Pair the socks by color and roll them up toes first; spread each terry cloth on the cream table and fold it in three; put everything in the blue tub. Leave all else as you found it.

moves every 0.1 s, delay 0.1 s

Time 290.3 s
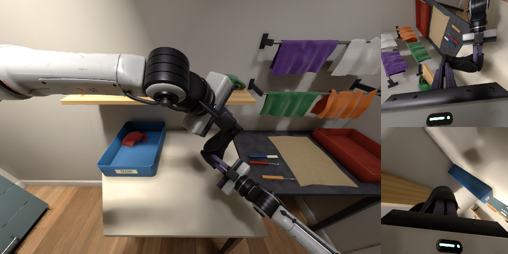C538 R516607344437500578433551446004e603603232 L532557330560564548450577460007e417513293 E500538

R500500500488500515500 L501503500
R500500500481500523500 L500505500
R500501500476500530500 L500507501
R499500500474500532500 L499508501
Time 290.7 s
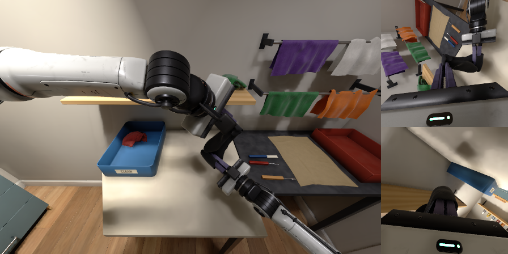C538 R516607344437500578425526440004e603603232 L532558330559564548450576460007e417513293 E500538

R499500500474500532500 L499508501
R500500500474500532500 L499508501
R500500500474500533500 L499508502
R500500500474500533500 L498509503
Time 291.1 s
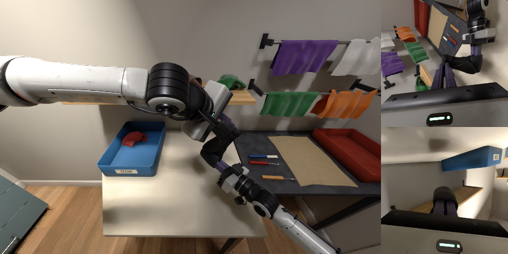C538 R516607344437500578427464442004e603603232 L532562331560564548450577460007e417516294 E500538

R500500500474500532500 L496509505
R500500500474500532500 L496508505e496501499
R500500500474500532500 L496508505e497501499
R500500500474500532500 L497508505
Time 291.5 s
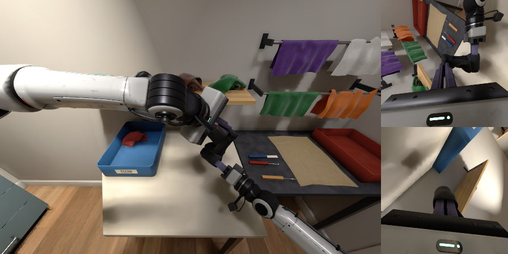C538 R516607344437500578459415467004e603603232 L530566333560564548450577460007e416517294 E500538

R500500500474500532500 L496509505
R500500500474500532500 L496509505
R500500500474500533500 L496509505
R500500500474500533500 L496508505
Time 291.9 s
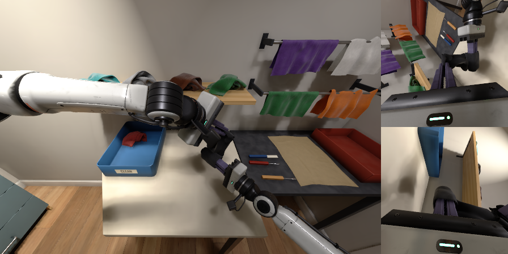C538 R516607344437500578506400505004e603603232 L529570335560564548450577460007e414520294 E500538

R500500500474500532500 L496508505
R500500500474500532500 L496509505
R499499500474500532500e499501500 L497509505
R499499500474500532500e509491509 L497508505
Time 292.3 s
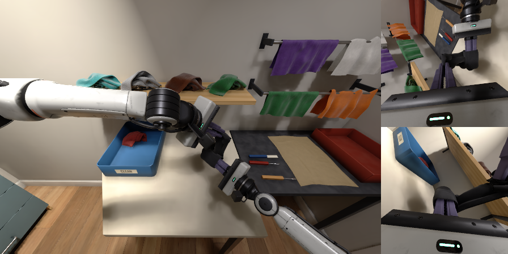C538 R516607344437500578551425542004e604602232 L527574337560564548450577460007e413522295 E500538

R500500500474500532500e517484517 L496508505
R501500500474501532500e512488512 L496509505
R500500500474501532500e502497503 L496508505
R499500500479500526500e497502498 L497506503
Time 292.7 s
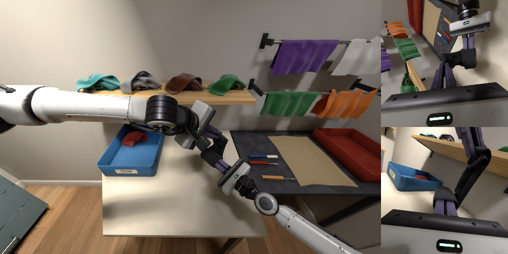C538 R516607345437500578576478561004e609598237 L526578339560564548450576460007e412525295 E500538

R500500500485500518500e500501500 L499504502
R500500500492500510500e502499502 L500502501
hold
hold
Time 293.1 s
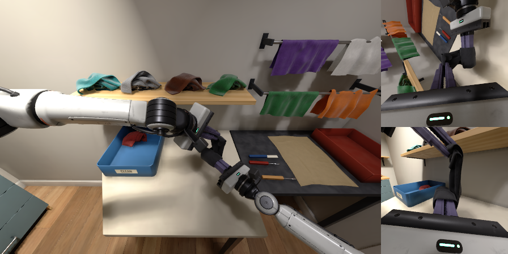C538 R516607345437501578577516562004e609598237 L525580341560564548450577460007e411526295 E500538

hold
hold
L498501498
L494502496
L491505494501501499500
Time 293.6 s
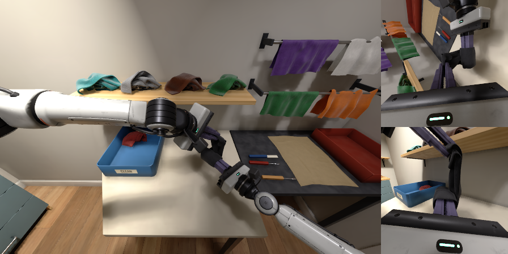C538 R516607345437500578577516562004e609598237 L525580340560564548450577460007e411526295 E500538

L489507493501501498500
L489508492501500498500
L489508492502500499500
L490509492502500499500
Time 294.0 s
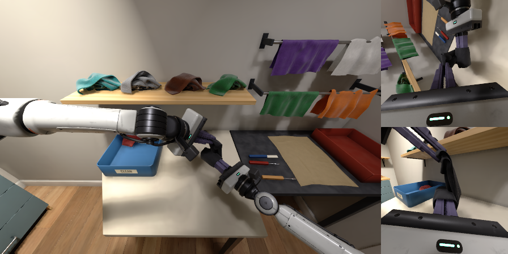C538 R516607345437500578577516562004e609598237 L520583337561562549451578461007e405530293 E500538

L490511493501500498500
L491512493501500498500
L491512493
L492512494501500499500
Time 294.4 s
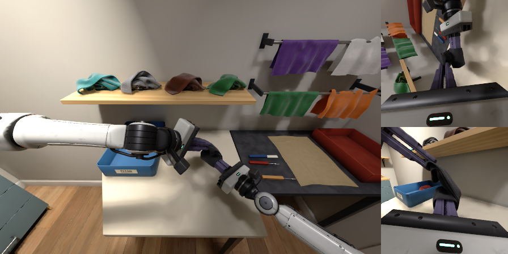C538 R516607345437500578577516562004e609598237 L516587334563560550454580463007e400535290 E500538

L492512494502500498500
L493513494502500498500
L493513495502501498500
L494514495502501498500
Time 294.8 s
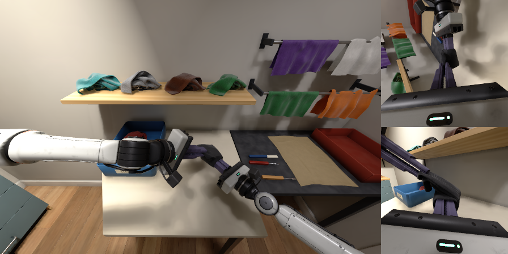C538 R516607345437500578577516562004e609598237 L512593331564557551456582464007e395542287 E500538

L495514495502500498500e494512494
L496511497e495510495
L497508498501500499500e497508496
Le498504498
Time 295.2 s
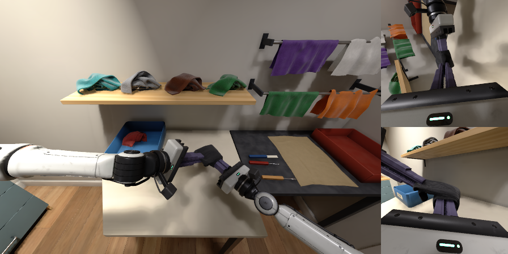C538 R516607345437500578577516562004e609598237 L510599329566554552458584467007e392548285 E500538

hold
L500500500
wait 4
L500500500500500500514
L499503499
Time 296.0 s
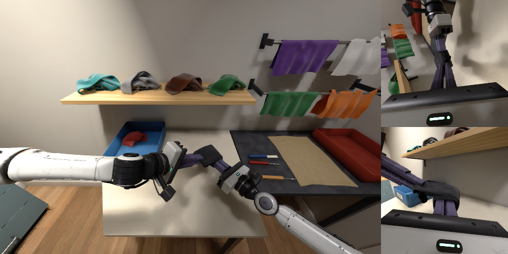C538 R516607345437500578577516562004e609598237 L510600329566553553458585467007e392549284 E500538

L497505498
L492503494
L489499491
L487496490
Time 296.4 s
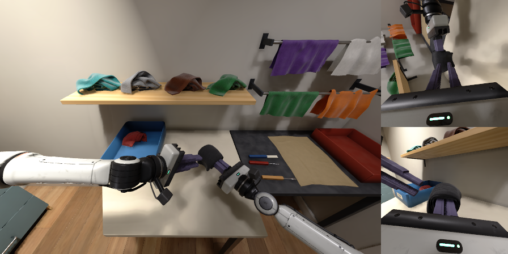C538 R516607345437500578577516562004e609598237 L507601327566553553458585467021e390550282 E500538

L487494490
L489492492499499502500
L491491493497499504500
L492490494495500505500
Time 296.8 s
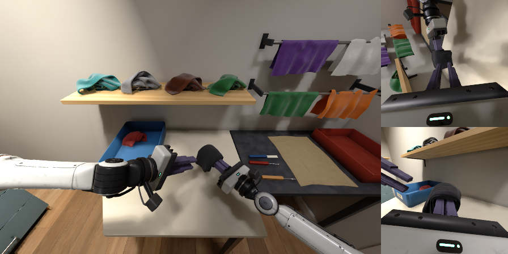C538 R516607345437500578577516562004e609598237 L502598323565555553457584466021e385548278 E500538

L493488496495501506500
L495489497496500505500
L497491498497500504500
L499495499
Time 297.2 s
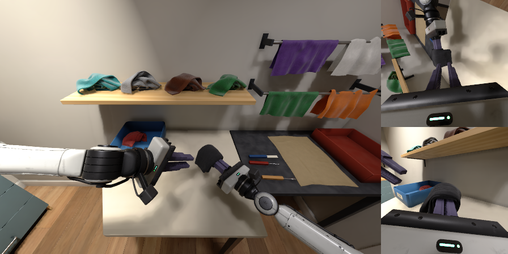C538 R516607345437500578577516562004e609598237 L499593322561563549451578461021e385538279 E500538

L500499500499500501500
hold
L500500501
hold
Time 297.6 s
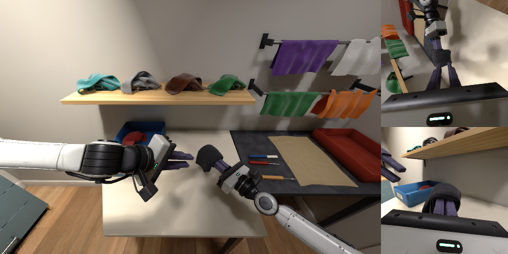C538 R516607345437500578577516562004e609598237 L499592321560565548450576460021e385536279 E500538

hold
hold
hold
hold
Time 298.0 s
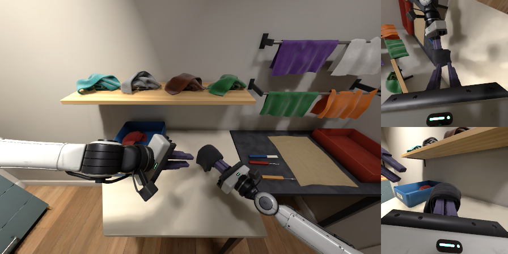C538 R516607345437500578577516562004e609598237 L499592322560565548450576460021e385536279 E500538

hold
hold
R499500499
R497501499499499501500e502498503
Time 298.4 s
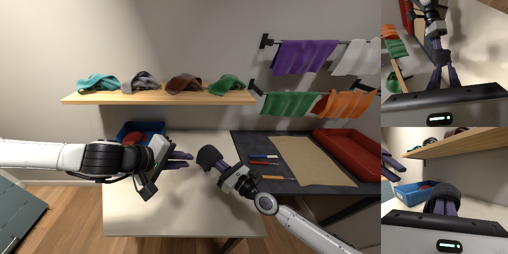C538 R516607345437500578577516562004e609598237 L499592322560564548450576460021e385536279 E500538

R494501498497498502500e503496506
R492501497496497502500e504494509
R488502494494496502500e506491513
R485503493493495503500e508487518
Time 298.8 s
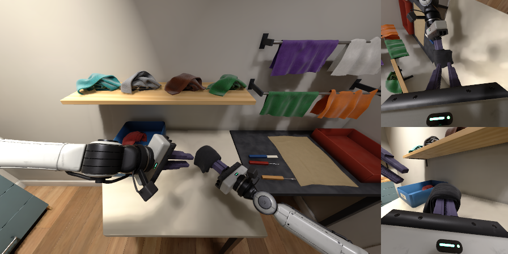C538 R513608343435502576574521564004e610596240 L499592322560564548450576460021e385536279 E500538

R484504492492495504500e508484521
R485505491490495504500e508482523
R484506490489495504500e508480525
R484507489488494504500e506478526
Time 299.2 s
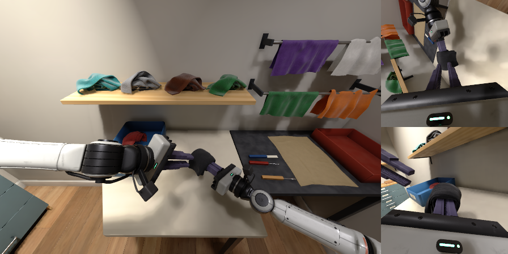C538 R506610340429508570568533565004e613590248 L499592322560565548450576460021e385536279 E500538

R484508487485494504500e504477526
R484510485482495504500e503476526
R484512483480495505500e501476526
R485514481476495506500e499476524
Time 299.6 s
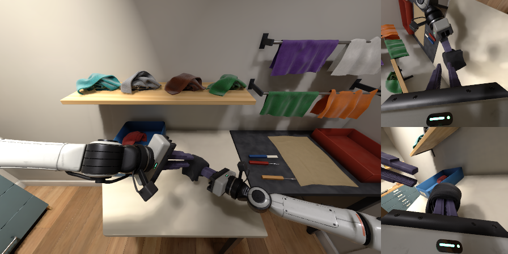C538 R498614333423518561560553560004e615580260 L499592322560565548450576460021e385536279 E500538

R487519477470496507500e499476522
R490524471464497508500e498479519
R496527470461499508500
R504527472464501508500
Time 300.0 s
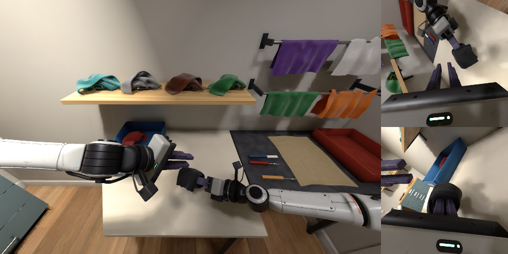C538 R493623322417535544549582529004e615571269 L499592322560565548450576459021e385535279 E500538

R510524476470503507500
R512520481477504506500
R510514488485504504500
R506508494492502502500
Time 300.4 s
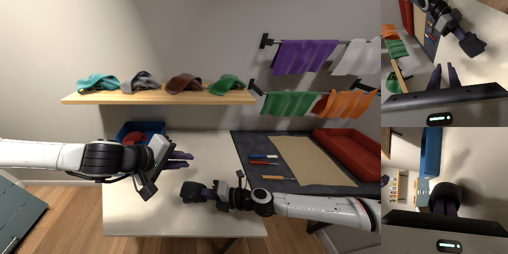C538 R497633313415542532541591490004e617570266 L499592322560565548450576460021e385535279 E500538

R503503498
hold
hold
hold
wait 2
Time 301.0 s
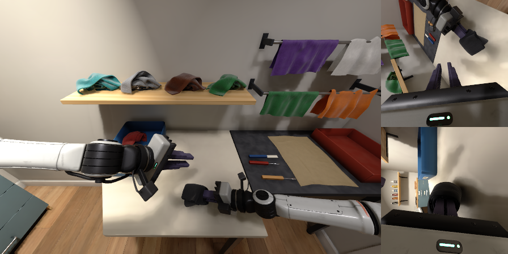C538 R499634312415542531540591486004e618571265 L499592322560564548450576460021e385535279 E500538

L500500499497499501508
L499501499493498501500e505489503
L500502498490496502500
L500503497487495502500
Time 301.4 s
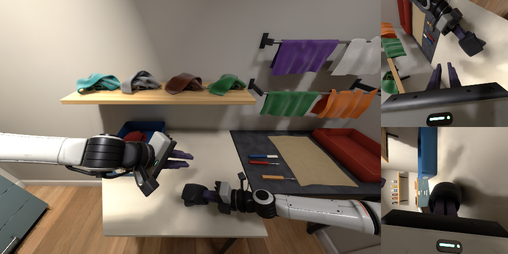C538 R498634312415542531540591486004e618571265 L499592321558568545450573453021e386533280 E500538

L500503496485495502500
L499504496485496503500
L500504496486495503500
L501504495486495503500e512491508
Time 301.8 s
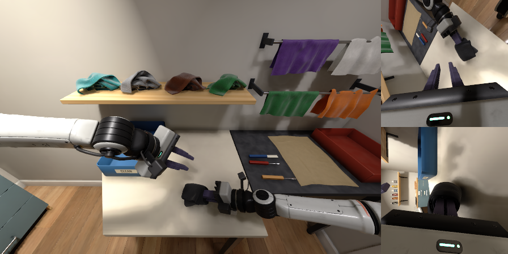C538 R498633312415542531540591486004e618571265 L499594320552579532451558435029e390528283 E500538

L501505494485495503500e512493508
L502505493485495502500e510496507
L502505493485495502500
L502505494486495503500
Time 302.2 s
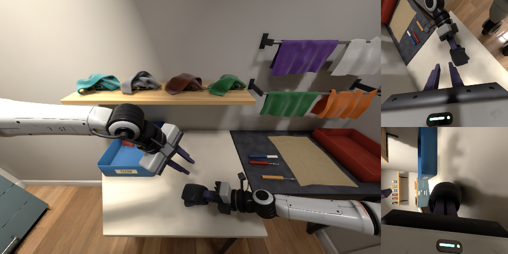C538 R498634312415542531540591486004e618571265 L499596317547587517455540420029e395526286 E500538

L503506493486495503500
L504507492486495502500
L504507492485495502500
L504507491485495503500
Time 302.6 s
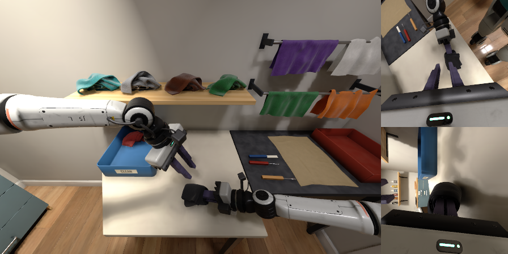C538 R498634312415542531540591486004e618571265 L501599313542591501461519410029e401527290 E500538

L506507491487496502500
L508510492490497502500
L516519491494498501500
L525526491
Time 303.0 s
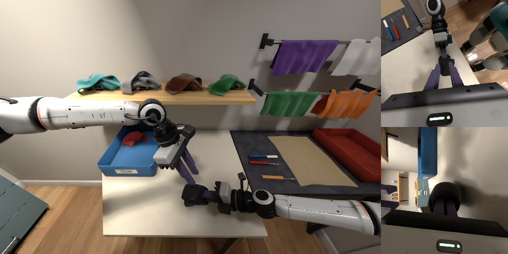C538 R498634312415542531540591486004e618571265 L504603310540591486466501406029e407530293 E500538

L525525492
L519519494
L510510496
hold
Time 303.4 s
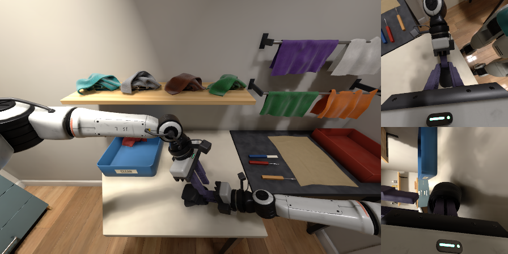C538 R498634312415542531540591486004e617571265 L513613306539591486466500406029e415535297 E500538

L500500500
hold
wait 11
R500500500499500500510
R500500500499500500505
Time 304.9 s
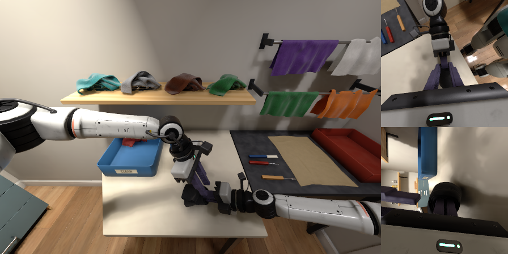C538 R498634312415542531540591486004e618571265 L514613306540591486466500406029e416535298 E500538

hold
hold
R500500500500500500497
hold
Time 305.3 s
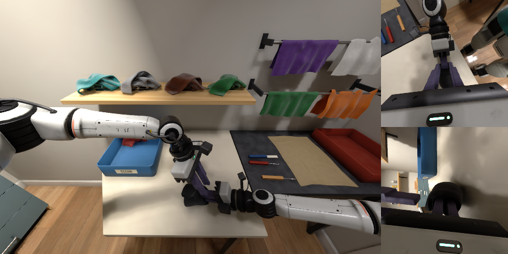C538 R498634312415542530540591485004e617571265 L514613306540591486466500406029e416535298 E500538

R500500500500500500505
hold
hold
hold
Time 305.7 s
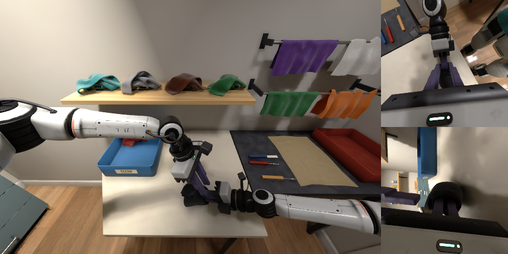C538 R498634312415542530540591485008e617571265 L514613306540591486466500406029e416535298 E500538

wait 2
L503504499
L506508498
L509513497e510503503
L510516497499499501500
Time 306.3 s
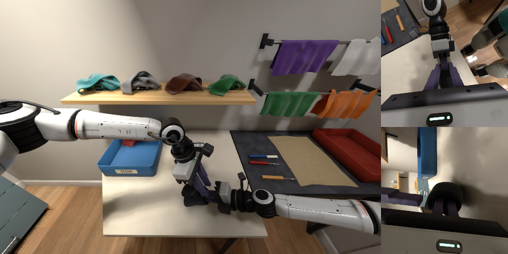C538 R498634312415542530540591485008e617571265 L515615306540591486466500406029e417536298 E500538

L511518497
L510519497500500500500
L509520497
L508519497
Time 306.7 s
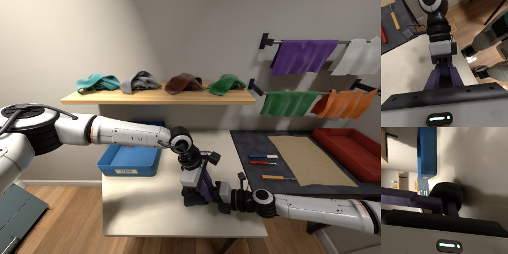C538 R498634312415542530540591485008e617571265 L520623304539591485466499406029e423539300 E500538

L506515498
L503511499
L501506499
hold
